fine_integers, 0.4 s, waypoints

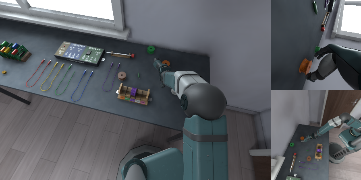R 318 695 46, 72 40 -57, -49 87 0, 67, tips 15 6 124, 21 88 126, 4 88 125. Base. Head 72 63. Camera -40 233 735, 14 43 -89, 95 -32 0
31765,69466,4641,-5529,21244,2836,6727,1463,602,12426,2088,8834,12571,446,8825,12535,0,0,0,12502,11009

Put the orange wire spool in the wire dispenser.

33788,70571,1987,-5301,21290,2726,6782,1468,572,12425,2083,8879,12565,450,8844,12537,-2,0,-4,12489,11006
